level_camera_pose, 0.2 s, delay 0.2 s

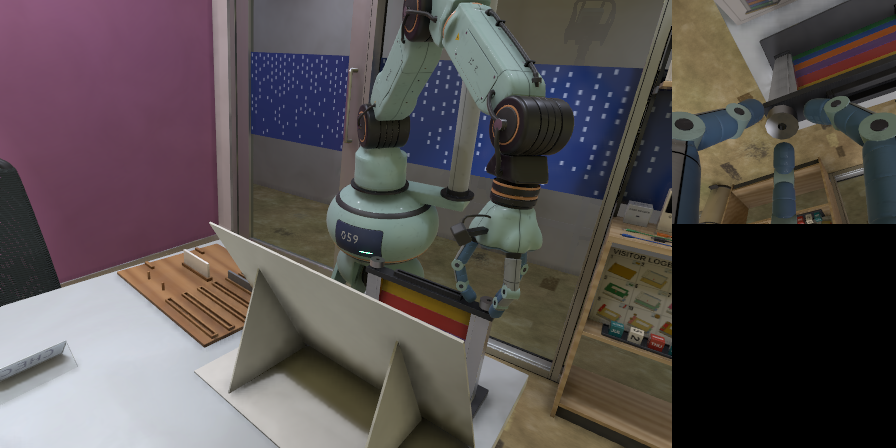R 250 292 525, 0 100 0, 1 0 100, 36, tips 0 -26 147, 22 13 147, -23 13 146. Base. Camera 491, 2 34 94, 100 -7 0
R562573381500600500501500600036t500500500i500500500m500500500 B500500500

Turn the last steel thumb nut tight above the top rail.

R562573381500600500499500600029t500505500i495497500m503498501
